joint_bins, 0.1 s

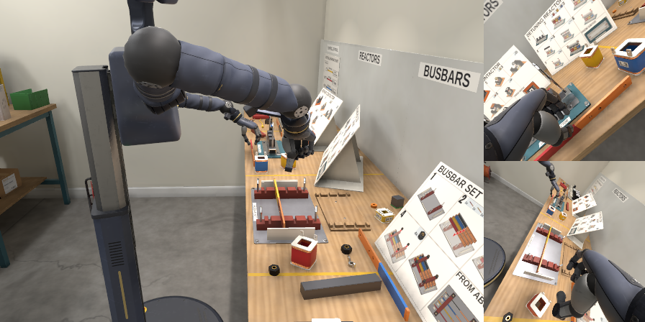R joints 24 110 -39 121 133 -44 -58, 371 -371 1122, 0 0 -100, 54 84 0, 29, tips 16 17 107, 16 77 107, 6 44 74, -10 41 66, -21 39 59. L joints 17 63 -27 75 97 -38 -45, 548 476 916, 14 -5 -99, -90 42 -15, 19, tips 15 -30 124, 22 -64 125, 4 -64 125, -13 -64 122, -27 -66 109. Torso joints 820. Base. Camera 8 -1142 1464, 27 90 -36, 96 -29 -1

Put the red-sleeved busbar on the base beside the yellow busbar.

128 128 128 128 128 128 128 78 128 128 128 128 128 128 128 128 128 128 128 128 128 128 128 127 127 128 128 128 129 127 50 128 128 128 128 128 128 128 128 128 128 128 128 128 128 128 128 128 128 128
